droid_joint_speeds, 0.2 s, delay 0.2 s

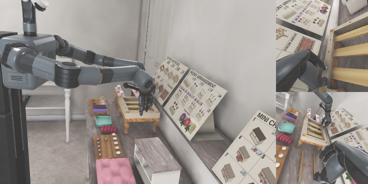R joints 76 42 -71 78 105 -54 -34, 647 -22 255, 0 0 -100, 23 97 0, 42, tips 17 17 124, 26 76 124, 6 76 125, -13 40 66. L joints 35 61 -32 72 80 -53 -31, 660 440 173, 4 12 -99, -84 55 3, 10, tips 16 -26 124, 25 -62 124, 6 -43 74, -13 -40 67. Torso joints 744. Base. Camera 677 -1238 759, -5 95 -32, 99 8 8

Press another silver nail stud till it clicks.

[-0.01, 0.06, 0.00, 0.08, 0.00, 0.02, 0.02, 0.56, 0.000, 0.000, 0.000, 0.000, 0.000, 0.000, 0.000, 0.000, 0.000, 0.000, 0.000, 0.000, -0.06, 0.19, 0.08, 0.34, -0.02, -0.11, 0.23, 0.84, 0.000, 0.000, 0.000, 0.000, -0.010, 0.005, 0.000, 0.000, 0.000, 0.000, 0.000, 0.000, 0.000, 0.000, 0.000, 0.00]
